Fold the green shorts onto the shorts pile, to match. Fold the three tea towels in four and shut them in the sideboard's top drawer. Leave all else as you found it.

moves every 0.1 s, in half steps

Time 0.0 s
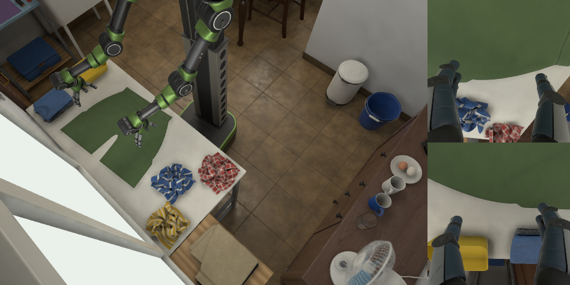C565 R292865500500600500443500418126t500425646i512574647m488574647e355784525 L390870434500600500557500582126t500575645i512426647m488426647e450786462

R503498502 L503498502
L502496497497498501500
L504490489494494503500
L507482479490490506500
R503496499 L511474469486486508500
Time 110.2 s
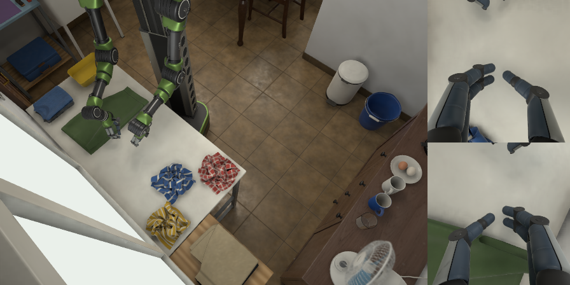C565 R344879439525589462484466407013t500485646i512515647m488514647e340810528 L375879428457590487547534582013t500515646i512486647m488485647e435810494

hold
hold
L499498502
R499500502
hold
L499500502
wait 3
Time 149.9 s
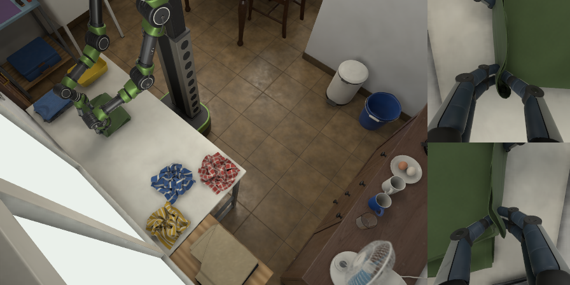C565 R294882471511591459448470420000t500488645i512506646m488505646e326804551 L318882448458591507576530557000t500510647i512494647m488494647e396803485

hold
hold
hold
hold
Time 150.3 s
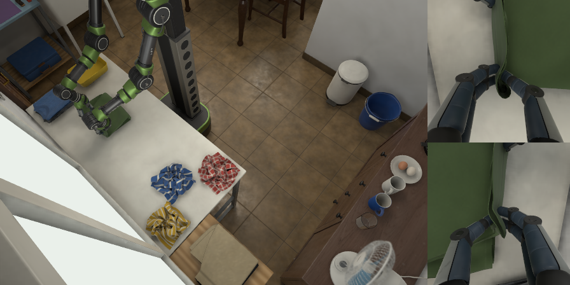C565 R294882471511591460448471420000t500488645i512506646m488505646e325803549 L318882448459591508577530557000t500510647i512494647m488494647e395803484

R500498500
hold
hold
hold
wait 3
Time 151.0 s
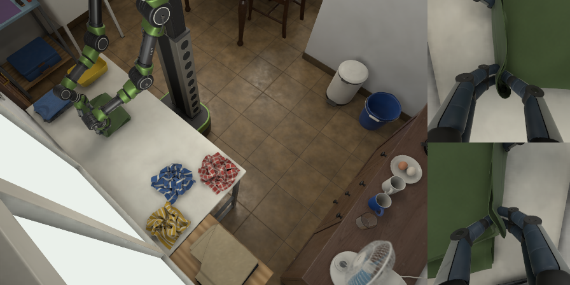C565 R294882471511591460448471420000t500488645i512506646m488505646e325803549 L318882448459591508577530557000t500510647i512494647m488494647e394803484

R501498503
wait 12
Rt500524487i500482490m500482490 Lt500472484i500519490m500519489
Rt500512493i500494495m500495495 Lt500486491i500507495m500507494
Rt500494499i500511500m500512500 Lt500507498i500489499m500489499
Rt500485501i500519501m500520501 Lt500517499i500481500m500481500
Rt500483502i500520501m500521501 Lt500519501i500480501m500480501
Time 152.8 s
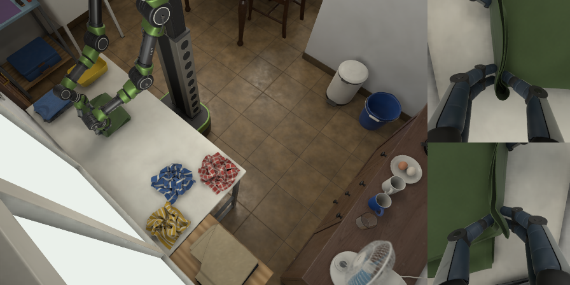C565 R294882471511591460448471420014t500483644i512514646m488514646e325803549 L318882448459591508577530557012t500515645i512486646m488486646e394803484

Rm500514500 Lt500514501i500487501m500486501
Rt500496500i500505500m500505500 Lt500505500i500495500m500495500
hold
R500498500 L500498500t500499500i500501500m500501500
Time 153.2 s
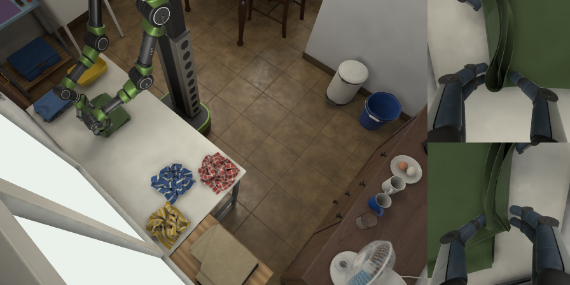C565 R294882471511591460448471420037t500472646i512527647m488527647e325803549 L318882448459591508577529557038t500528645i512473646m488473647e394803484

R498498496 L498498496
R492498491 L492498491i500500501
R486500485 L486498485i500499500
R480500479t500499500i500501500m500501500 L481500480t500501500m500499500
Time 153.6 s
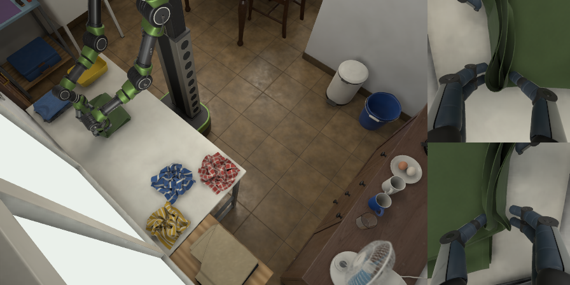C565 R293882469511591460448471420037t500473645i512526647m488526647e323802547 L317882447459591508577530557036t500527646i512473647m488474647e393801482

R475500474 L478500474500498500500
R472500472499502502500 L475502472
R472502472 L473502471499498502500t500501500
R472502472496500502500t500499500i500501500m500501500 L473502471498500503500t500501500i500499500m500499500
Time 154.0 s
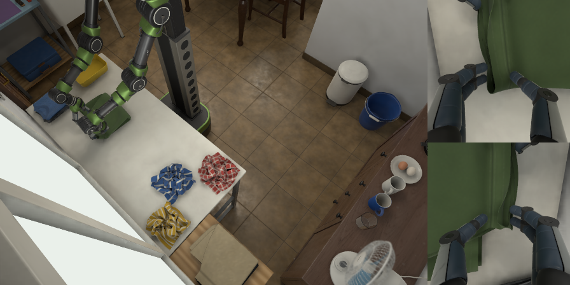C565 R288883465510591459448470420038t500472645i512527647m488527647e319797541 L313883442459591508576530558038t500528646i512473647m488473647e387797477

R473502471496500502500 L475500472495500504500
R473500471495500504500 L473498471495500504500
R471494470493500505500 L471496470494500506500
R472490472492500507500 L473490471495500509500
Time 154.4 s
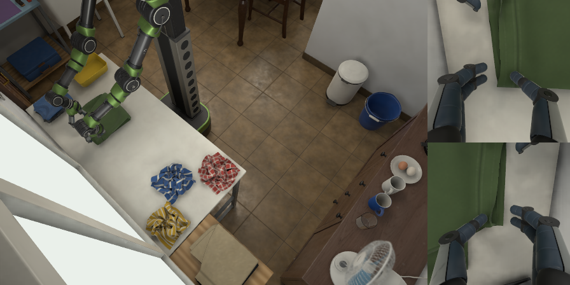C565 R283883459509590457448467421040t500471645i512528647m488528647e314791535 L308883437457590506575533557040t500529646i512472647m488472647e381791472

R478484478490500506500 L481486477492500509500
R487480486489500507500t500499500i500501500m500501500 L487480486492500509500t500501500i500499500m500499500
R496474495489500507500 L496474495491500511500
R502468504489500507500t500498500i500502500m500502500 L502468504491500511500t500502500i500498500m500498500
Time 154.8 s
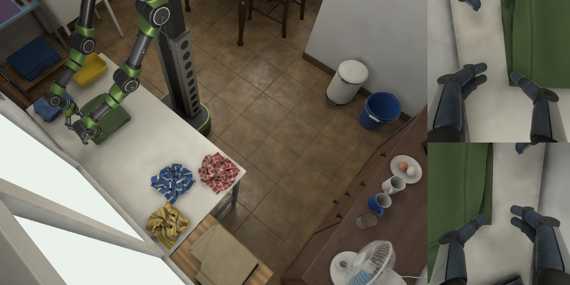C565 R280881456505587452450461423041t500470645i512528647m488528647e314792535 L304881433452588502573539555041t500529646i512472647m488472647e382791472

R507462508489500507500t500499500 L507462508491500511500i500499500
R510458510489500507500t500499500 L510458510492500509500i500499500
R514456512489500507500t500499500 L512456511494500510500t500501500i500499500
R513460514492500507500 L514460512495500509500
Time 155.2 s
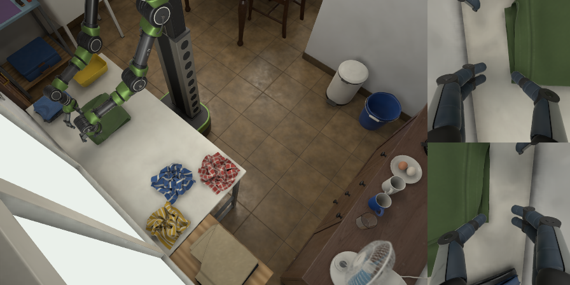C565 R281874457502584446452454426043t500469645i512530647m488530647e319798543 L305874434447585498571546553043t500531646i512470647m488470647e389798478

R513466514493500505500 L514464512495500509500
R510474510 L512472511
R508484507
hold
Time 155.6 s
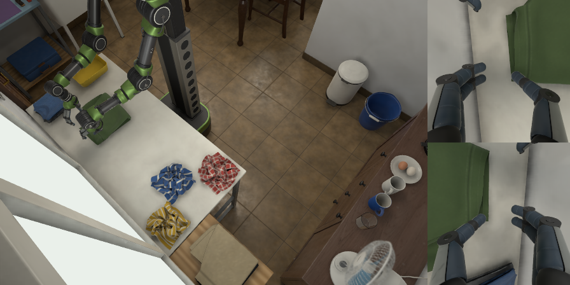C565 R283869459500583444453450427044t500469645i512530647m488530647e323802548 L307869436444582496569550552044t500531646i512470647m488470647e394802482

hold
hold
R509496512499502502500t500499500i500501500m500501500 L510498510t500501500i500499500m500499500
R517492526t500498500i500503500m500503500 L519494523498498499500t500502500i500498500m500497500
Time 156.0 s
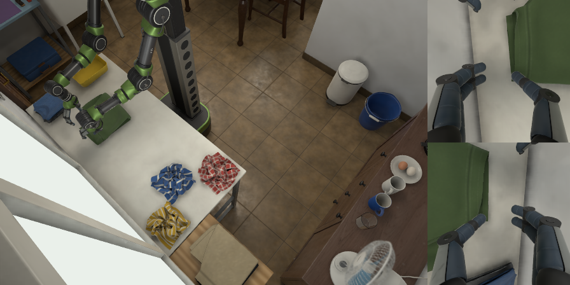C565 R283869459500583444452450427044t500469645i512530647m488530647e323802549 L307869436444582496569550553044t500531646i512470647m488470647e394802482

R528490544501504503500 L534492538497496498500
R535488555502504504500t500497500i500503500m500503500 L544488548497494498500t500503500i500497500m500497500
R542490568502506504500 L553490556497494498500
R547490575502508504500t500497500i500503500m500503500 L558490563497492498500t500503500i500496500m500497500
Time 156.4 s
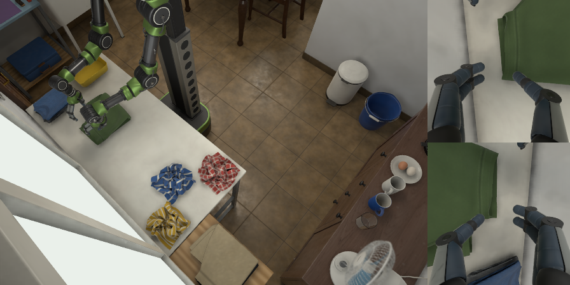C565 R288868467497583444452450428050t500466645i512533647m488533647e329807557 L314868443445583493568550554050t500534646i512467647m488467647e402807489

R548494581502508504500 L561492567495492497500i500497500
R548494581502508504500t500497500i500504500m500504500 L562494568495492497500t500503500i500496500m500496500
R546496580502508504500 L562496565495492497500t500503500
R546496580502508504500t500496500i500503500m500503500 L561498567498494496500t500504500i500497500m500496500
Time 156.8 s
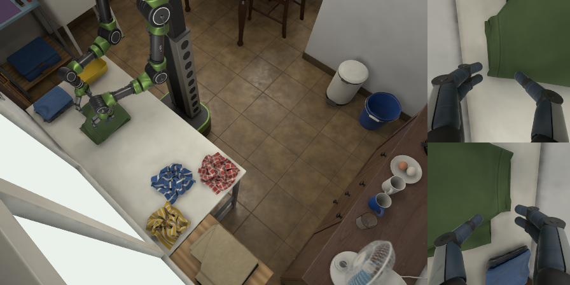C565 R295867480492584446449450430056t500463645i512536647m488536647e338811570 L324867454447584488567550555056t500537646i512464647m488464647e413811499

R546498580504508505500 L559500566498492496500
R545502579507508504500t500497500i500503500m500503500 L559502566497492494500t500503500i500497500m500497500
R543506578510508503500t500498500 L558506563498492492500
R542514579511508502500t500497500i500503500m500503500 L558512563500492488500t500503500i500497500m500497500
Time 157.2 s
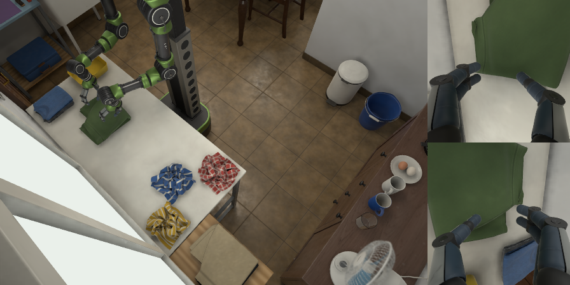C565 R303867493488585449447451431062t500460645i512539647m488539647e346813583 L334867465450585484566549557062t500540646i512461647m488461647e424813507

R540522578512510500500 L556522562501492487500
R539530577513510501500t500497500i500503500m500503500 L555530561501490487500t500503500i500497500m500497500
R534534573513508501500 L552534558500492488500
R531534566512508500500i500502500m500502500 L548534553500492488500i500498500
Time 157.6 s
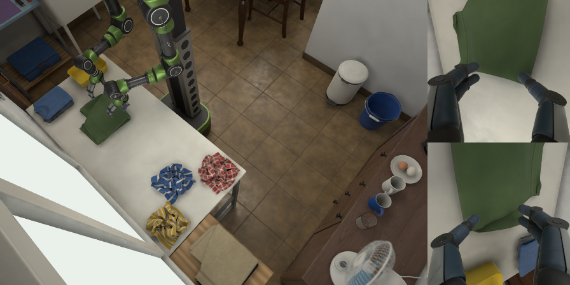C565 R309871506485589456444456430067t500457645i512542647m488542647e352812592 L343872475458589482566544561068t500543646i512458647m488458647e433813511

R525528556509506501500 L538528543501494491500
R520522541507506500500i500501500m500501500 L529522533501494494500
R513514526 L519514520
hold
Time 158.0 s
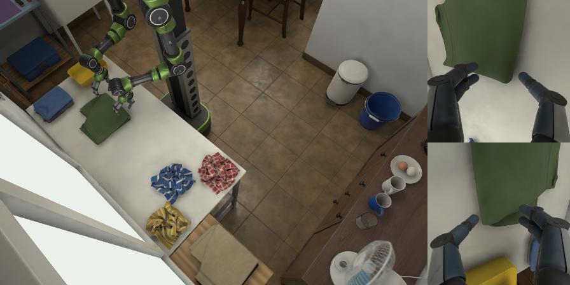C565 R312876514483590461441459430069t500456645i512542647m488542647e355811598 L348876481462590481566541563069t500544646i512457647m488458647e437812513

hold
hold
R500504500 L502504501501500498500
R502508501503500499500t500501500i500499500m500499500 L500508500502500497500t500499500i500501500m500501500
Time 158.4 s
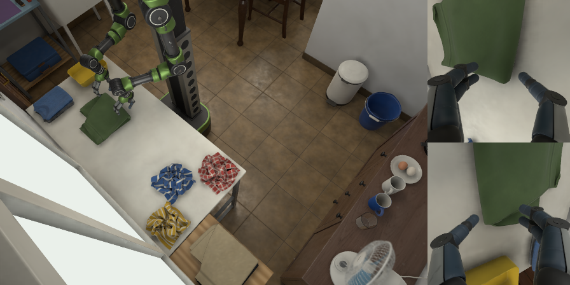C565 R312876515483591461441459430069t500456645i512543647m488543647e355811598 L348877481463591481566540564069t500544646i512457647m488458647e438812513

R502516501505500496500 L500516500503500495500
R500522500507500495500 L498522499506500494500
R501528498508500493500t500504500i500497500m500497500 L498526499507500492500t500496500i500503500m500503500
R501530498508500493500t500502500i500498500m500498500 L499530497508500491500t500498500i500502500m500502500
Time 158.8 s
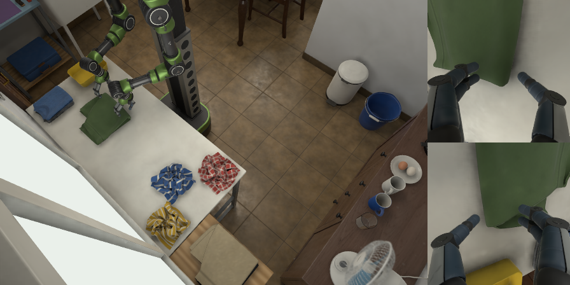C565 R312880515486593465440464429065t500459645i512541647m488541647e354812596 L348880481466593484567536565065t500541646i512459647m488459647e435812512

R501532498508500493500t500504500i500497500m500497500 L499532497508500491500t500496500i500503500m500503500
R502532501508500493500t500501500i500499500m500499500 L498532496508500491500t500499500i500501500m500501500
R502530501508500493500 L498530499508500491500
R502528501508500493500 L498526499507500492500
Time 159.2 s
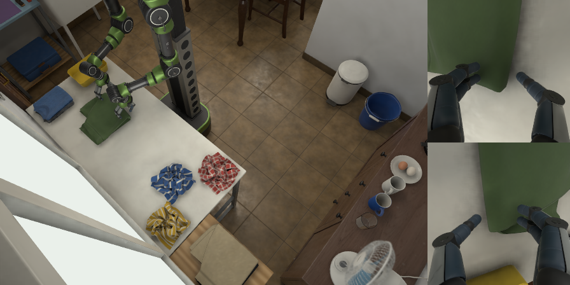C565 R312886514490595469439470427062t500460645i512540647m488540647e352812592 L348886480471595488569529566062t500540646i512460647m488461647e430813510

R502524501507500495500 L500522500506500494500
R503518499505500496500 L498516499505500496500
L500510500
R502504501501500498500
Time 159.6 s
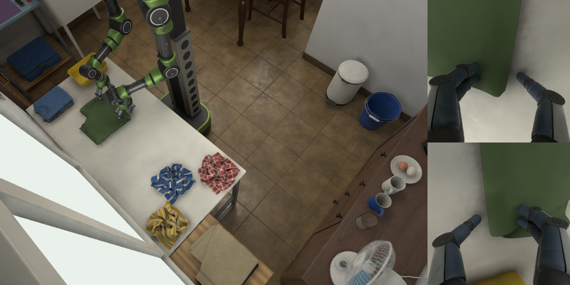C565 R313889514492596472438473426062t500460645i512540647m488540647e350813589 L347889480474596491570526567062t500540646i512460647m488461647e427813509

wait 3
Rt500499500
R500500500t500502500i500499500m500499500 L500500500t500498500i500501500m500501500
R498500499t500507499i500495499m500495499 L499500497t500493499i500505499m500505499
R498500496t500514498i500489499m500489499 L498502496t500496500i500505500m500505500
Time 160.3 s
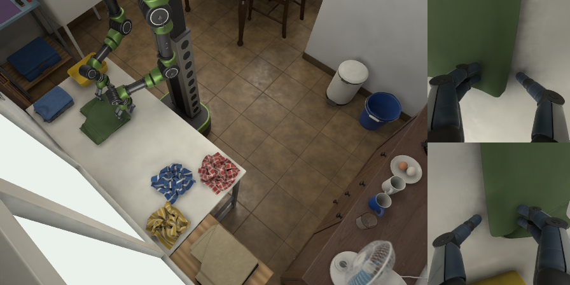C565 R313889514492596472438474426059t500462645i512538646m488538647e350813589 L347889480474596491570525567059t500538645i512462646m488462647e427813509

R498502496501500498500t500523495i500482497m500482497 L498502496t500496500m500504500
R498502496i500484497m500484497 L498502496502500501500t500489498i500509499m500509499
R498500496t500493502i500502501m500502501 L498502496t500498500i500502500m500502500
R498500496t500488504i500506502m500505502 L498502496t500491498i500507499m500507499
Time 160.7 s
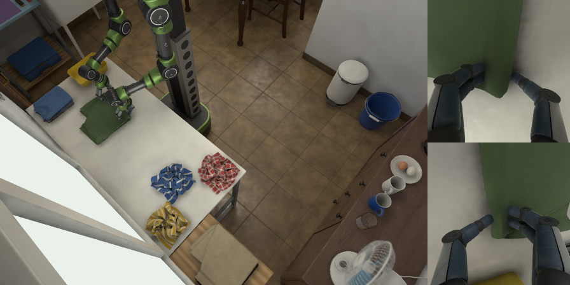C565 R312890514493596473438475426026t500480642i512523644m488523644e349813587 L347890479473596491570525567043t500529644i512469646m488469646e426813508

R497500498503498499500t500486504m500506502 L498502496t500491498i500508499m500508499
R497502498t500497502i500500501m500500501 L499500497501500498500t500484496i500513498m500513498
R497502498t500504500i500498500m500498500 L499500497t500482494i500516496m500516496
R497502498500500500500t500514496i500491498m500491498 L499500497t500484495i500514497m500515496
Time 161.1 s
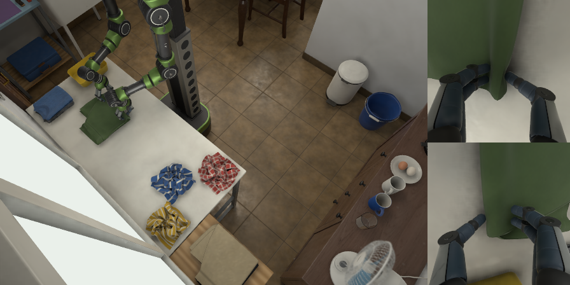C565 R311890513494596474438476425041t500470646i512528646m488528647e348813586 L346890478474596492570525567020t500516641i512480644m488478645e424813507

R498502496t500522493i500484496m500484496 L499502497t500492499i500508499m500510498
R498500496t500526490i500480494m500480494 L498502496t500499502i500503501m500504501
R498500496t500517494i500485496m500485496 Lt500502503i500501501m500501501
Rt500505499i500494499m500493499 L499500497t500502502i500500501m500500501
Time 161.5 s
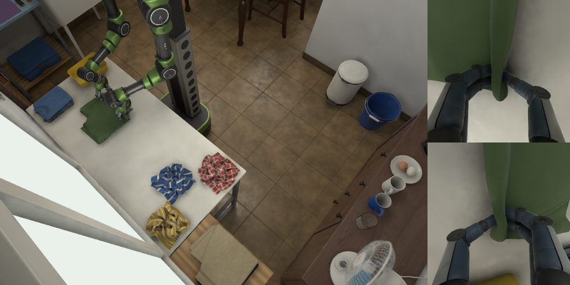C565 R311890512494596474438476425006t500491639i512514643m488514643e348813585 L346890478474596492570524567010t500512642i512485644m488485644e424813507

R498500499t500498503i500499502m500499501 L499502497t500505502i500498501m500498501
R498502499t500494504i500503502m500502502 L498502496t500508503i500495502m500495502
Ri500502502 Lt500508503m500495502
Rt500496502i500502501 Lt500507502i500496501m500495502
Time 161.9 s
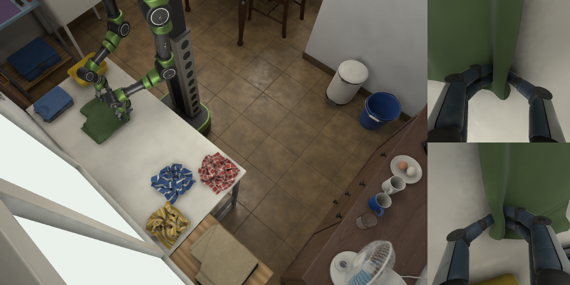C565 R310890512494596474438476425013t500485643i512516645m488516645e347813584 L345890477474596492570524567021t500519645i512481646m488482646e423813507

Rm500501501 Lm500495502
Lt500498500i500501500m500500501
Rt500499501i500501501m500502501 Lt500494498i500505499m500504499
R500500500t500497501i500502501m500502501 Lt500490497i500508498m500507498
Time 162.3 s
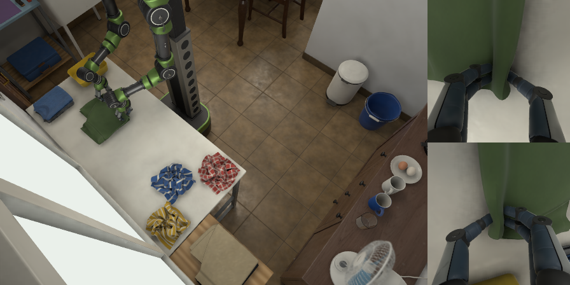C565 R310890512494596474438476425017t500483645i512517646m488516646e347813584 L345890477474596492570524567019t500518645i512482646m488482646e423813507

Rt500497501i500502501m500503501 L500500500t500491497m500507498
Rt500501500i500499500m500500501 Lt500489496i500509497m500509497
Rt500506498i500496499m500497499
Rt500513495i500491497m500491497 Lt500487494i500511496m500511496
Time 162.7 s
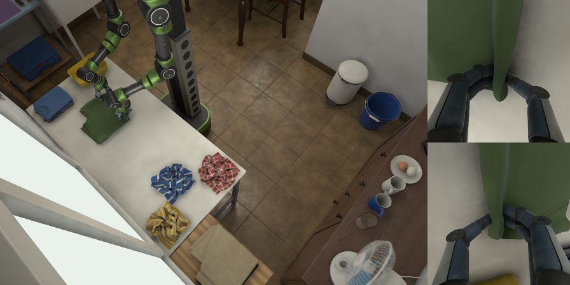C565 R310890512494596474438476425014t500484644i512516646m488516646e347813584 L345890477474596492570524567008t500511642i512487645m488486645e423813507

Rt500519491i500485494m500485494 L502502501499500502500t500488495
Rt500521490i500483493m500483493 Lt500484492i500514494m500515494
R501500503499500502500m500484493 Lt500483491i500515494m500516494
R501502503i500485494 Lt500483491
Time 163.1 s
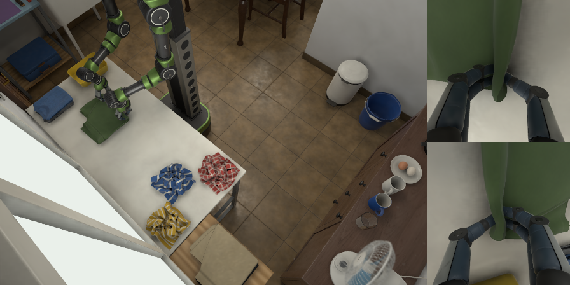C565 R310890512493596473438475425004t500491642i512512644m488512645e347813584 L345890477473596491570526567005t500509642i512488644m488487645e423813507

L504502500i500515494
Rm500484494 L504502500500500500500
hold
L503504502499500502500
R501502503500500500500t500517491
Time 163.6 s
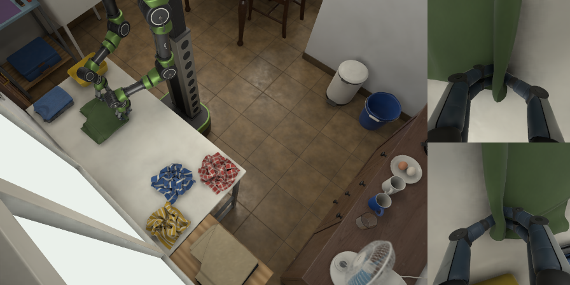C565 R310890512493596473438475426004t500491642i512511644m488512645e348813585 L345890477473596491569526567005t500509642i512488644m488488645e424813507

hold
hold
Rm500483493
R501502503500500500500
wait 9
R501496503499500502500 L504496500498500499500
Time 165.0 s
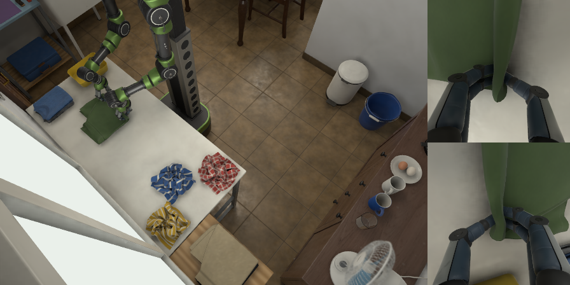C565 R310890512493596472438474426004t500491642i512511644m488512645e348813585 L345890477472596491569527567005t500509642i512488644m488488645e424813507

R499488502495500504500 L504490500496500502500
R500480500492500507500 L503482502493500505500i500516494
R498472499488502509500 L503474502491500508500
R498464499487502511500i500484493 L505466503489500512500t500483491m500516493
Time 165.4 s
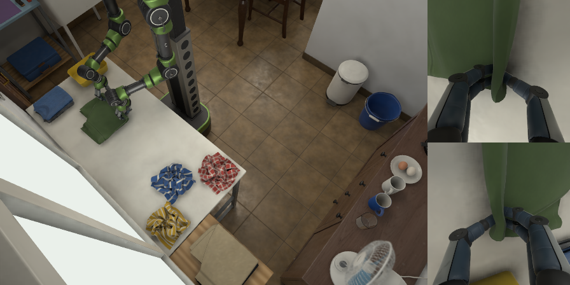C565 R309888511490594469439469427004t500491642i512511645m488512645e349813588 L345888477470594487569531566004t500509641i512488645m488488645e427813509

R497460498486502513500 L504460500488500514500
R498458496483500513500 L503458499485500514500
R496458495482500515500 L501458498485500514500
R496458495482500515500 L499458497485500514500
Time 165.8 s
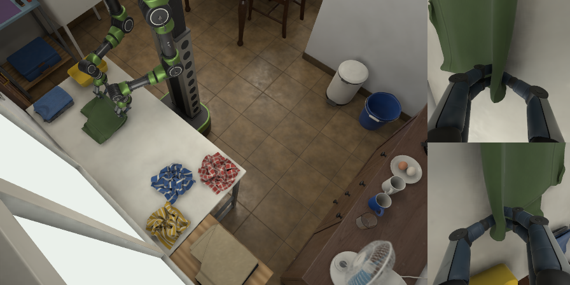C565 R309881510483590460441458431004t500491642i512511645m488512645e353812593 L345881476462591480566541563003t500509641i512488645m488489645e433813511

R494456494482500515500 L499458497484500516500
R494458494483500513500 L498458496484500516500
R494458494483500513500 L497458494486500517500
R494458494485500514500 L495458493486500517500
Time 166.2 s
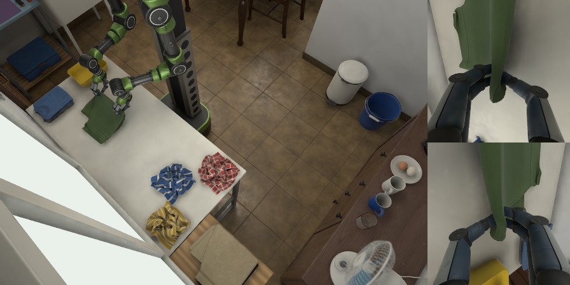C565 R307874509476584452445447435004t500491642i512511645m488512645e356811598 L344874475455585472561552559003t500508641i512488645m488489645e438812513

R492458493484500516500 L493460492486500517500
R492462493485500514500 L493462492485500514500
R494466494486500513500 L492464491486500513500
R496472495487500511500 L493470492489500512500
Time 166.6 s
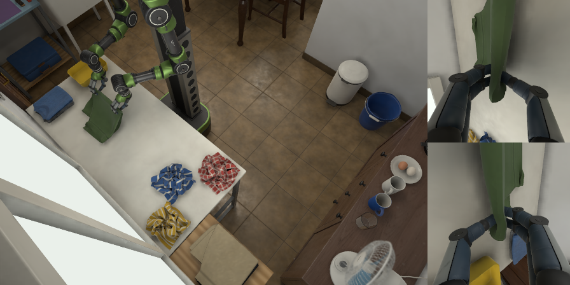C565 R306867507469578445450438440004t500491641i512512645m488512645e358811602 L342868474448578465557562554003t500508641i512488645m488489645e442812515

R497478498491500508500 L494478494492500509500
R497486498 L498486496
R498492499496500502500
hold
